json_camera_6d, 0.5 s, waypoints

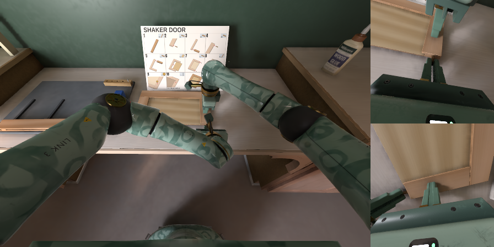R 94 -61 645, 0 53 85, 3 -85 53, 0. L 97 21 602, 2 -30 95, 100 3 -2, 6. Base. Head 0 53. Camera 1270, 0 -61 -80
{"right": {"position": [0.094, -0.061, 0.645], "rotation": [-0.999, -0.029, 0.015, 0.032, -0.845, 0.533], "gripper": 0.000}, "left": {"position": [0.097, 0.021, 0.602], "rotation": [0.023, -0.954, -0.300, 0.999, 0.029, -0.017], "gripper": 0.006}, "base": [0.000, 0.000, 0.000], "head": [0.000, 0.922]}

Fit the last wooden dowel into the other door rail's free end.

{"right": {"position": [0.094, -0.056, 0.652], "rotation": [-0.999, -0.030, 0.016, 0.034, -0.845, 0.534], "gripper": 0.000}, "left": {"position": [0.096, 0.016, 0.604], "rotation": [0.023, -0.951, -0.308, 0.999, 0.030, -0.017], "gripper": 0.016}, "base": [0.000, 0.000, 0.000], "head": [-0.001, 0.922]}
